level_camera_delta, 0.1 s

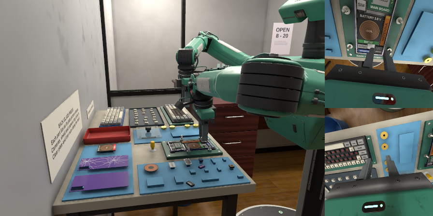R 104 260 993, 0 100 0, 15 0 -99, 36. L 151 333 788, 7 99 12, -15 -10 98, 24. Base. Camera 377, 0 27 96, 100 1 0

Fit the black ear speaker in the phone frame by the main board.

R500500500500500500500 L498486494499498500500 B500500500
